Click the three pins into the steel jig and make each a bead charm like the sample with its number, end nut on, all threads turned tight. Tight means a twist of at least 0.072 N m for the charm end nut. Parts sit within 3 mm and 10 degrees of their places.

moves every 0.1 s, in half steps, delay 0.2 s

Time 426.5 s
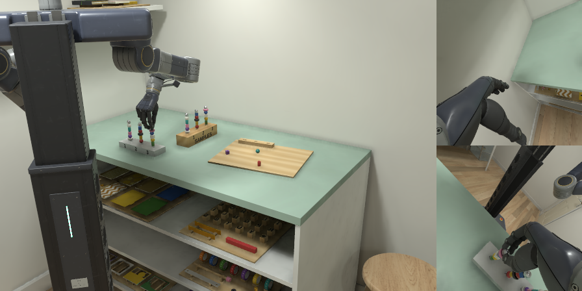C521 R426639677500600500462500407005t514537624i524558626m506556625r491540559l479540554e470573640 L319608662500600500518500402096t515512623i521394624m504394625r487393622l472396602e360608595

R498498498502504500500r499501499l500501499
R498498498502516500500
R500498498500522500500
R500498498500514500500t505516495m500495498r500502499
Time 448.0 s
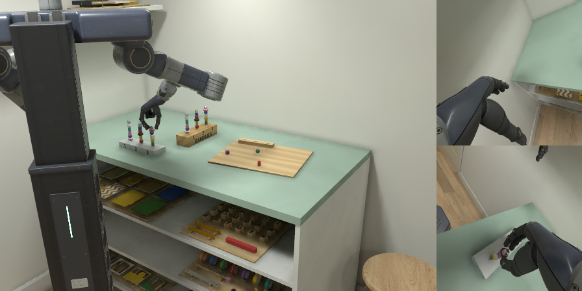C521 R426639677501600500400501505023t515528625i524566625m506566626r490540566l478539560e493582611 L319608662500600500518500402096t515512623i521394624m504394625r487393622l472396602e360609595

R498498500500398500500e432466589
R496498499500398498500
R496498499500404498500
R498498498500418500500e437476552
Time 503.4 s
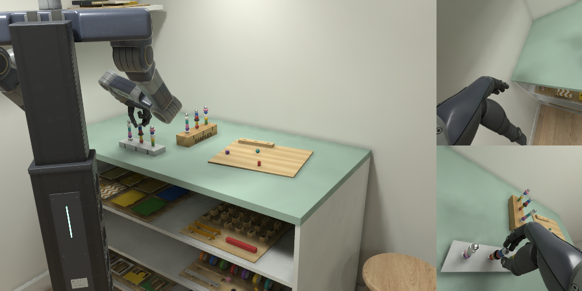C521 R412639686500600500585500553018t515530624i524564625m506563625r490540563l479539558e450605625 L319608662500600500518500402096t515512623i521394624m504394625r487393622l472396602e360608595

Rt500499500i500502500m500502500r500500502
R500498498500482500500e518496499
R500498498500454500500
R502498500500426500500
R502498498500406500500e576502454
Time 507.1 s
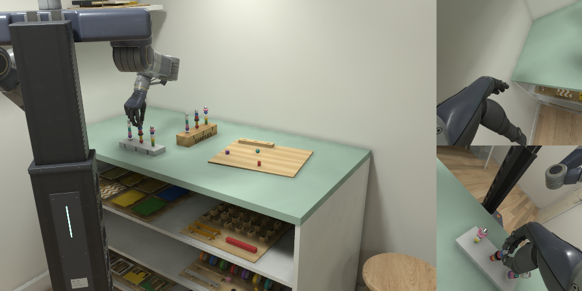C521 R412639687501600500455501411007t514535624i524557625m506557625r490540561l479540555e450573647 L319608662500600500518500402096t515512623i521394624m504394625r487393622l472396602e360608595

R500500498500606502500m500496498l500501498
R499500496500606500500t502510497r500501498l500501498e582536425
R500500498502604500500r500501498
R500500498502602500500
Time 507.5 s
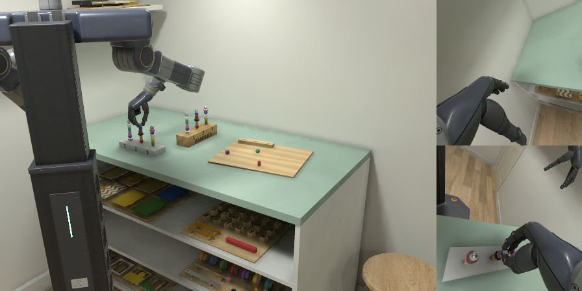C521 R412639687501600500404501471007t514535624i524557625m506557625r490541558l478541552e472580635 L319608662500600500518500402096t515512623i521394624m504394625r487393622l472396602e360609595

R499500496500596500500
R497500494500590502500r499501499l500501499e514544441
R497500494500588502500e490566443
R499500496500590500500
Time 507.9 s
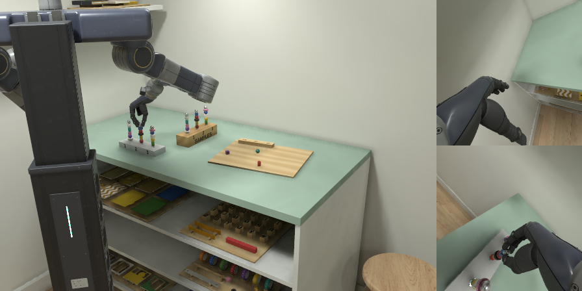C521 R412640687501600500411501545007t514535624i524557625m506557625r490542556l478541551e485586620 L319608662500600500518500402096t515512623i521394624m504394625r487393622l472396602e360609595

R500500498500592498500
R500500498500596498500
R497500496500604498500
R499500496500608498500
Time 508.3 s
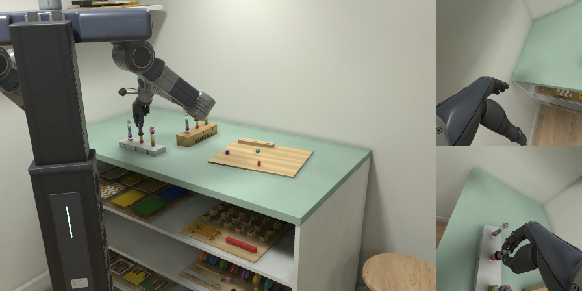C521 R412640686500600500460500592007t514535624i524557625m506557625r489542556l478542551e481599610 L319608662500600500518500402096t515512623i521394624m504394625r487393622l472396602e360608595

R499500496500608498500e419524540
R499500496500606498500t503510497r500501500
R499500496500602498500e418494561
R499500494497590496500
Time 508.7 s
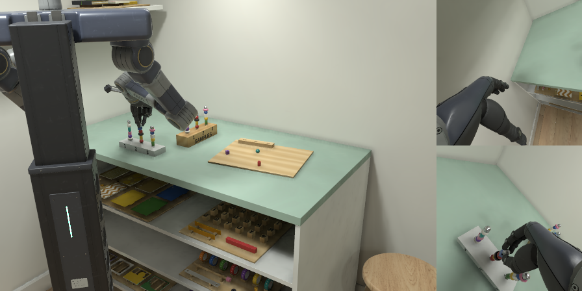C521 R412639687499600501539500592007t514535624i524556625m506557625r489542556l478542551e465608613 L319608662500600500518500402096t515512623i521394624m504394625r487393622l472396602e360608595

R499500494497570496500
R497500494500538498500
hold
hold
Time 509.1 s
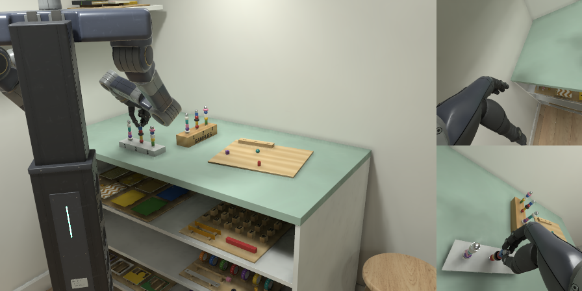C521 R412640686500600501584499554007t514535624i524557625m506557625r490543556l478542551e450607623 L319608662500600500518500402096t515512623i521394624m504394625r487393622l472396602e360608595

hold
Rt502506498i499496498m500497499
Rt500501500i500499500m500499500
Rt500499500i500501500m500501500
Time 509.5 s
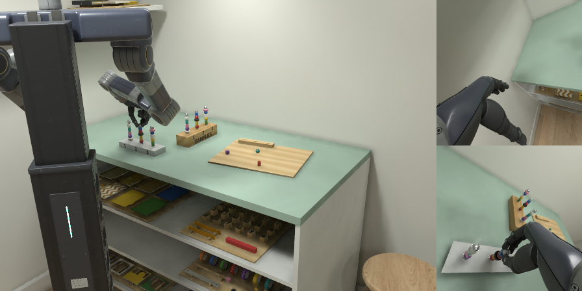C521 R412640686500600501585499552007t515535624i524557625m506557625r490543556l478542551e448607624 L319608662500600500518500402096t515512623i521394624m504394625r487393622l472396602e360608595

Rt500498500i500502500m500503500
Rt500497500i500504500m500504500
Rt500497500
Rt500499500
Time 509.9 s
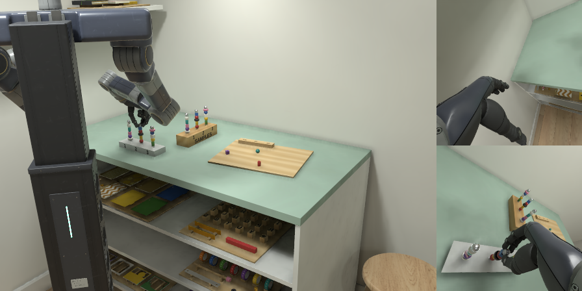C521 R412640686500600501585499553011t514533624i525559625m506559625r490543556l478542551e448607624 L319608662500600500518500402096t515512623i521394624m504394625r487393622l472396602e360608595

Ri499503500m500502500r500498503l501498503
Rt501500500i499502500r500499503l500499503
Rt501499500r500498507l501498506
Rr500500504l500499503
Rr500500503l501498503
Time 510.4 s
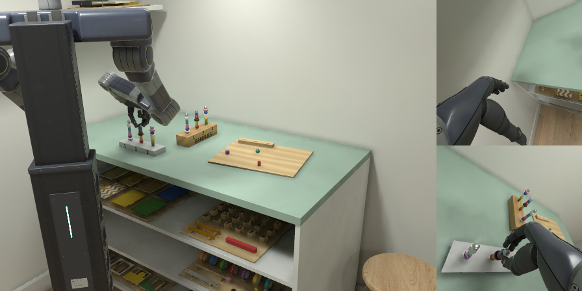C521 R412640686500600501585499553016t514531624i524563626m506562625r490542558l478541553e448607624 L319608662500600500518500402096t515512623i521394624m504394625r487393622l472396602e360608595

Rr500500502l501499503
Rr500500502
Rt500498501i500502500m500502501r500500502
R502498498500480500500
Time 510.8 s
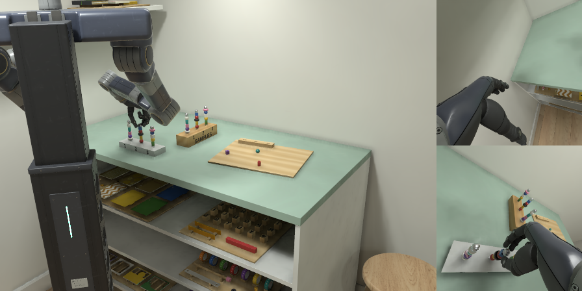C521 R412640686500600501585499553017t515531624i524563626m507563625r490541564l479539558e448607624 L319608662500600500518500402096t515512623i521394624m504394625r487393622l472396602e360608595

R502498498500450500500t500499500i500501500r500499501l500500501e541504480
R502498498500424500500r500499501
R502498498500406500500e574506451
R500498498500396500500
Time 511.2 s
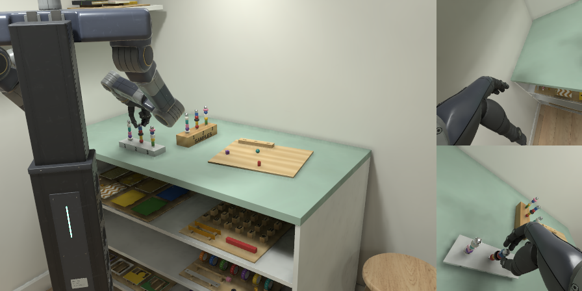C521 R412640686500600500569499573021t515529625i524565626m507565626r490541565l479539559e453607622 L319609662500600500518500402096t515512623i521394624m504394625r487393622l472396602e360608595

R500498498500394500500m500500499e578488450
R500498498500394500500
R500498498500394502500
R500500498498400502500e566442506
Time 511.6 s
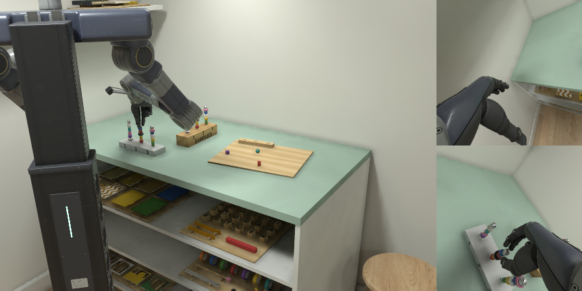C521 R412640686501600500497500600021t515529624i524565626m506565625r490540566l479539560e469607611 L319608662500600500518500402096t515512623i521394624m504394625r487393622l472396602e360608595

R502498500498408500500
R502498502500412502500
R498498502500412502500
R498496502500410502500
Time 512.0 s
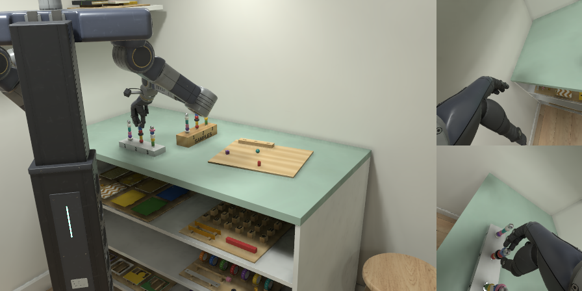C521 R412640686502600500429501571021t515529624i524565626m506565625r490540566l479539560e483596611 L319608662500600500518500402096t515512623i521394624m504394625r487393622l472396602e360608595

R498496500498404502500
R496496501498398500500
R496496501500394500500
R496498499500394500500e427456582
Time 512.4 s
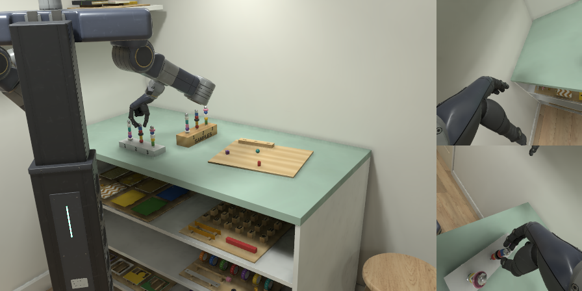C521 R413640686501600500400501507021t515529624i524565626m506565625r490540566l479539560e482588621 L319608662500600500518500402096t515512623i521394624m504394625r487393622l472396602e360608595

R498498498500394500500
R498496498500394500500t500503500i500496500m500497500
R495496497500394500500t500505500i500494500m500496500
R497498496502396498500m500496500e396460548
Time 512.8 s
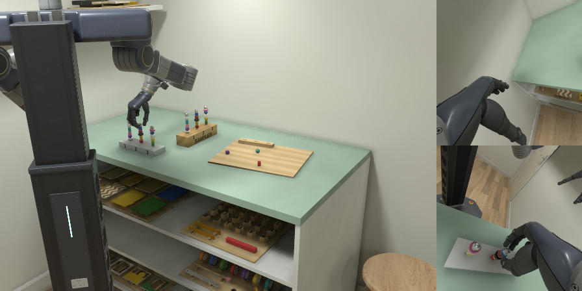C521 R412640687500600500426500433020t515529624i524564626m506565625r490540566l479539560e466580639 L319608662500600500518500402096t515512623i521394624m504394625r487393622l472396602e360609595

R500498498502408498500t500504500i500494499m500496500
R500498498500426498500t500504500i500494499m500496500
R499500496500456498500t500499500i500499500m500496500
Rm500495500
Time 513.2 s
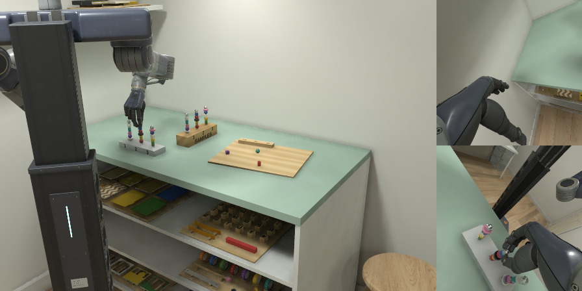C521 R411639687500600500490500400010t515534624i524558626m506559625r490540566l479539560e446572648 L319608662500600500518500402096t515512623i521394624m504394625r487393622l472396602e360608595

R502500498t500505499i499498499m500500499
Rt501511498i499495499m500499499r500500498l500501498
Rt500510498i499496499m500500499r500500497l501500497
Rm500498499l501500497
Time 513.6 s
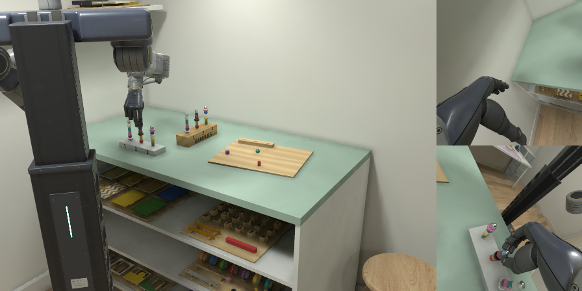C521 R411639687500600500503500400009t515533625i524557625m507557625r490540566l479539560e441571649 L319608662500600500518500402096t515512623i521394624m504394625r487393622l472396602e360608595

Ri499494498m499497499r500500497l501501497
Rr500500497l501501497
Rt501508497
Rr500501497l500500498
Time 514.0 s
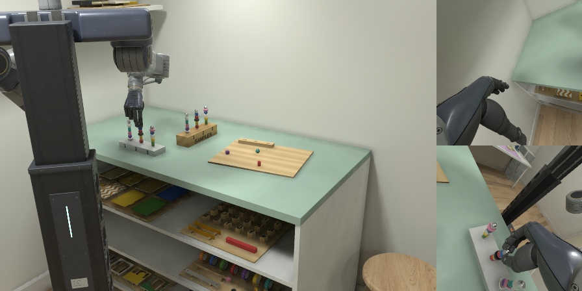C521 R411639687500600500503500400008t515535625i524558626m506558625r490540562l479540556e441571649 L319608662500600500518500402096t515512623i521394624m504394625r487393622l472396602e360608595

Rl500500498
hold
Rt501509498m500497499r500501498l500501498
Rr500501498
R499498496500514500500t501509497m500496498
R501498496500542502500i498494498r500501499l500501499
R501500496500570502500t501510497e556512486
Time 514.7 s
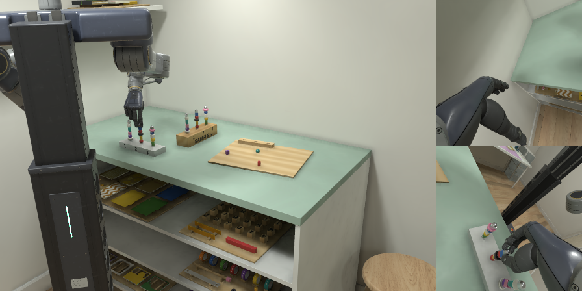C521 R411640687500600500503500400007t515535624i524557626m506558625r490542557l479541552e441571649 L319608662500600500518500402096t515512623i521394624m504394625r487393622l472396602e360608595

R502498498502590500500
R501498496500602500500t502510497i499493497
R501498496500606502500e599542445
R501498496500606502500t503511497i499494498
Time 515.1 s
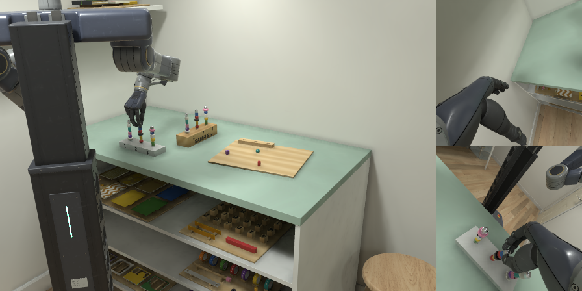C521 R412640687500600500464500407007t514535624i523557626m506557625r490543556l478542551e453574646 L319608662500600500518500402096t515512623i521394624m504394625r487393622l472396602e360609595

R499498496500606500500e584542425
R499498496500606500500
R499498496502604502500e559536420
R497500496502602500500
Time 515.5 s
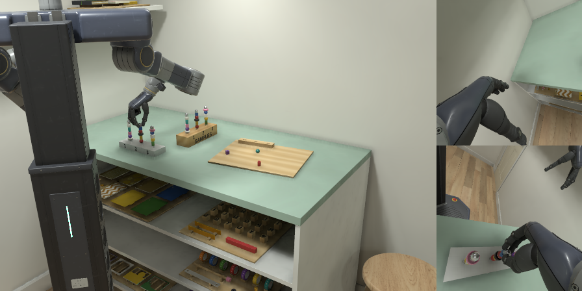C521 R412640686500600500408500461006t514536624i524556625m506558625r490543556l478542551e474584632 L319608662500600500518500402096t515512623i521394624m504394625r487393622l472396602e360609595

R497500494500596500500e516546433
R497498494500592500500
R498498498502590500500
R496498499502588500500
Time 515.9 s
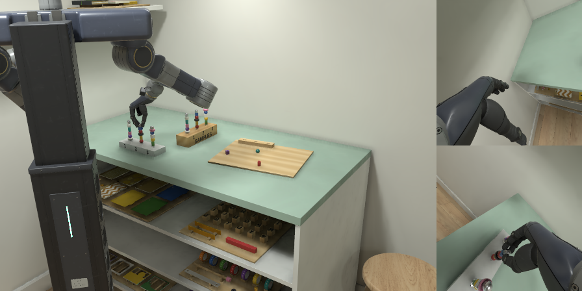C521 R412640686500600500411500546006t514536624i524557626m506558625r490543556l478542551e483592615 L319608662500600500518500402096t515512623i521394624m504394625r487393622l472396602e360608595

R495498497500594500500
R498498498500602498500
R498498498500606498500
R498498498500606498500t504510497m500494498e423528538
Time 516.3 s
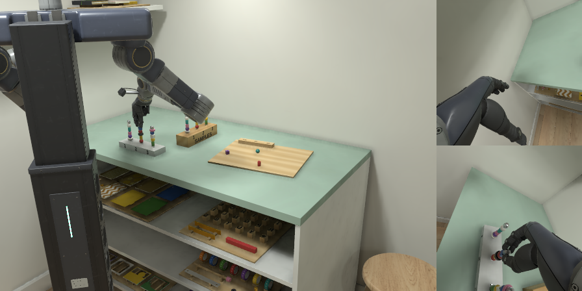C521 R412640686499600500462500592006t514536624i524556625m506558625r490543556l478542551e478602608 L319608662500600500518500402096t515512623i521394624m504394625r487393622l472396602e360608595

R498498498500592498500
R497498496499576496500
R499498496499548496500
hold
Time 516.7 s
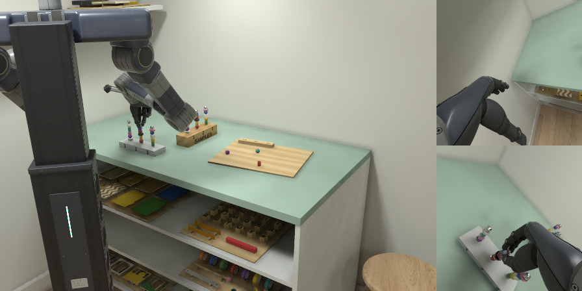C521 R411639686498600500536500593007t514536624i524556625m506559625r490543556l478542551e462609613 L319609662500600500518500402096t515512623i521394624m504394625r487393622l472396602e360609595

hold
hold
R499498496t504509497m500494497
Rt502504499i499498499m500497499
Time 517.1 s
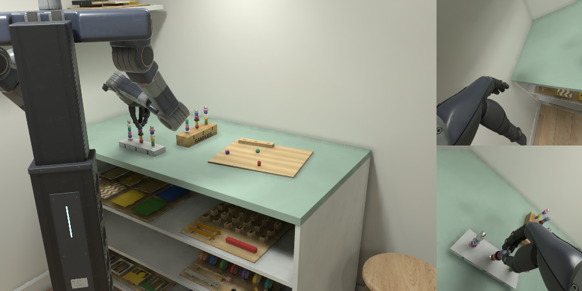C521 R411639686500600501555500584007t514536624i524556625m506559626r490543556l478542551e457609617 L319608662500600500518500402096t515512623i521394624m504394625r487393622l472396602e360609595

Rt500499500i500501500m500501500
Rt500498500i500502500m500502500
Rt500497500i500503500m500504500
Rt500496500i500504500m500504500
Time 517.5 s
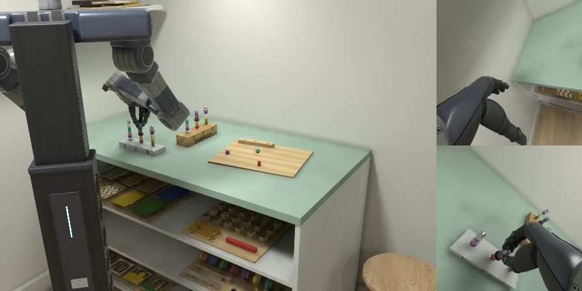C521 R411639686500600500555500584008t514535624i524557626m506559626r490543556l478542551e457609617 L319608662500600500518500402096t515512623i521394624m504394625r487393622l472396602e360609595

Rm500504500
Ri500503500m500501500r500500501l500500501
Rt501499500r500499502l500499504
Rt501500500r500498506l500499503
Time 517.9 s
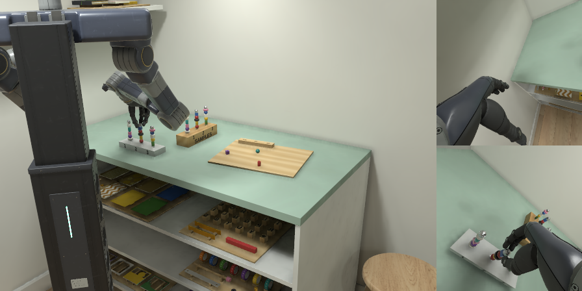C521 R411639686500600500555500584017t514531624i524561626m506564626r490543556l478542551e457609617 L319608662500600500518500402096t515512623i521394624m504394625r487393622l472396602e360609595

Rr500499504l501498505
Rl500499503
Rr500500502l500500503
Rt501499500i500502500m500501500l500500502
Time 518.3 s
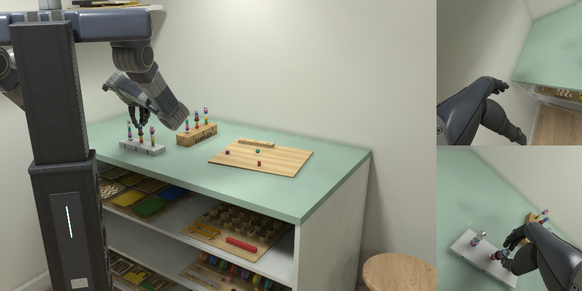C521 R411639686500600500555500584018t514530624i524563626m506564626r490541561l478540555e457609617 L319608662500600500518500402096t515512623i521394624m504394625r487393622l472396602e360609595

R500498498500478500500r500500502e521496491
R500498498500448500500r500500502l501500501
R502498498500422500500t500499500l501500501e559496461
R502498498500404500500r500500502
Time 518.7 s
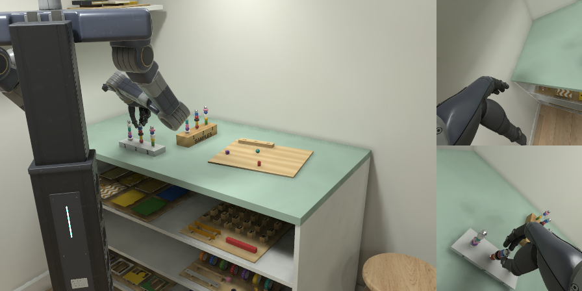C521 R411639686500600500549500587020t515530624i524564626m506564626r490541563l478540558e459609616 L319608662500600500518500402096t515512623i521394624m504394625r487393622l472396602e360608595

R502498498500396500500l500499501e574472469
R502498498500396502500r500499501
R502498500500400502500
R502498500500404502500
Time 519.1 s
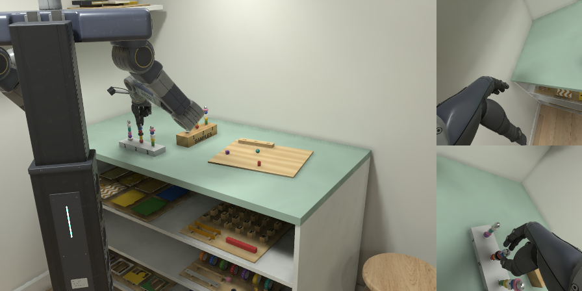C521 R411639686501600500482501598021t515529624i524565626m506565626r490541565l479539559e473606609 L319608662500600500518500402096t515512623i521394624m504394625r487393622l472396602e360608595

R502498500500408502500
R500498500500408502500
R498498500500406502500
R496496501500402502500
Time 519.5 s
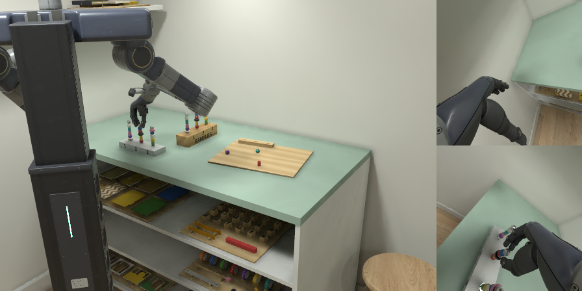C521 R412640686501600500420501560021t515529624i524565626m506565626r490540566l479539560e483594613 L319608662500600500518500402096t515512623i521394624m504394625r487393622l472396602e360608595

R496496501500396500500
R498496498500394500500e438454586
R498498498500394500500
R498498498502394500500
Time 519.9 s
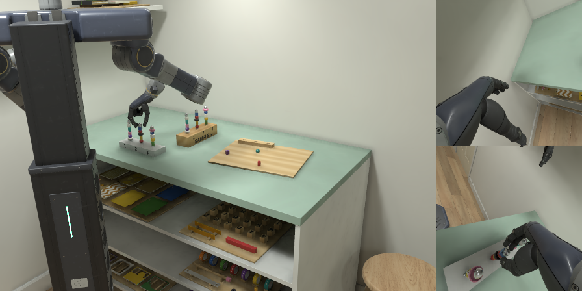C521 R412640686500600500401500490021t515529624i524565626m506565626r490540566l479539560e477587627 L319608662500600500518500402096t515512623i521394624m504394625r487393622l472396602e360608595

R496498499500394500500e399450568
R498498498500396498500
R498496498502400498500t500505500i500494500m500494500
R497498496502414498500
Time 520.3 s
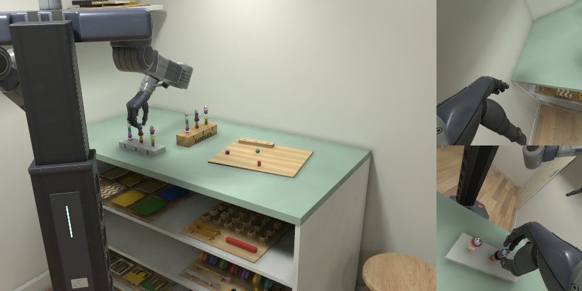C521 R412640687499600500439500421021t515529624i524565626m506565626r490540566l479539560e459577643 L319608662500600500518500402096t515512623i521394624m504394625r487393622l472396602e360609595

R499500496500434498500t500505500i500494500m500494500
R501500496500466498500t500504500i500494500m500494500
Rt500504500i500499500m500494500
Rt500499500m500494499
